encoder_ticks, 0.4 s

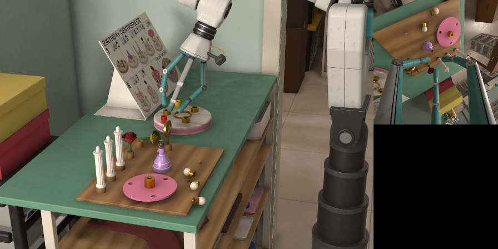R joints 110 12 -99 106 -96 64 -125, 451 182 194, 33 30 -90, 66 61 44, 36, tips 0 -24 200, 21 12 200, -21 12 200. Torso joints 376. Camera -169 1614 813, 34 -85 -40, -93 -37 -2
3300,2183,919,3257,958,2775,631,36,0,-24,200,21,12,200,-21,12,200,376

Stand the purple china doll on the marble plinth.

3210,2196,902,3180,973,2700,353,36,0,-25,200,21,13,200,-21,13,200,376
